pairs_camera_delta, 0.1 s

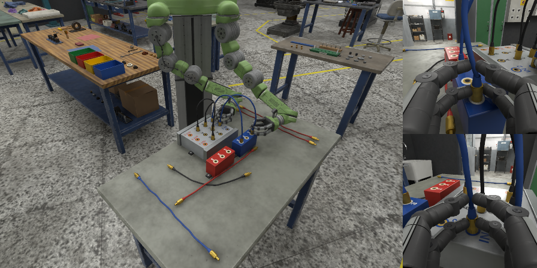R 113 -83 1324, -43 59 -69, -90 -27 33, 2, tips 19 -8 146, 18 10 147, -18 14 145, -18 -8 144. L 281 -23 1247, -88 31 -35, -47 -51 72, 2, tips 19 13 144, 18 -5 146, -18 -2 141, -18 23 147. Base. Camera 852, -1 -80 -60

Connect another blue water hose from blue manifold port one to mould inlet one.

R: position x=+1 y=+2 z=-4 rotation rx=-0.8 ry=-0.1 rz=-0.3 grip=-2 thumb thumb_x=+0 thumb_y=+28 thumb_z=-22 index index_x=+0 index_y=-42 index_z=-36 middle middle_x=+0 middle_y=-41 middle_z=-31 ring ring_x=+0 ring_y=+36 ring_z=-30 | L: position x=+2 y=-2 z=-1 rotation rx=+0.1 ry=+0.0 rz=+0.1 grip=-2 thumb thumb_x=+0 thumb_y=-27 thumb_z=-18 index index_x=+0 index_y=+37 index_z=-35 middle middle_x=+0 middle_y=+28 middle_z=-23 ring ring_x=+0 ring_y=-50 ring_z=-36 | base forward=+0 left=+0 turn_left=+0.0
